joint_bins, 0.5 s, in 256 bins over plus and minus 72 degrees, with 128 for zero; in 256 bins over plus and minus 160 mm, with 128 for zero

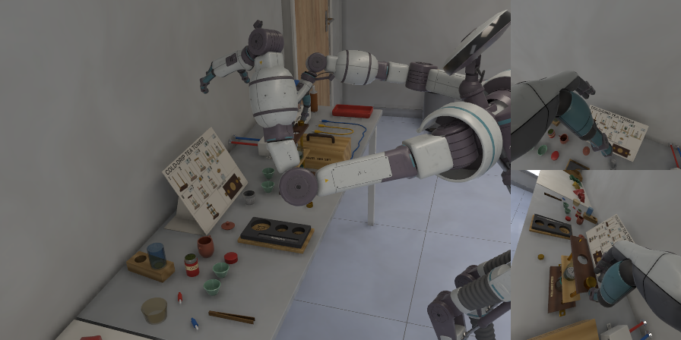R joints 114 22 -73 69 101 -70 -38, 868 51 275, 3 1 -100, 15 99 2, 32, tips 22 37 152, 27 99 156, 8 80 152. L joints 99 52 -11 101 41 -109 77, 760 507 600, 54 -34 -77, -53 -85 0, 119, tips 21 14 152, 30 -130 154, 6 -130 154. Torso joints 406. Base. Camera -613 1602 1189, 67 -58 -47, -68 -72 -8

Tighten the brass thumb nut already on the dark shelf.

129 126 129 122 127 128 128 33 128 127 128 128 128 128 129 128 128 128 128 128 128 128 128 128 255 128 128 128 128 128 128 128 128 128 128 128 128 128
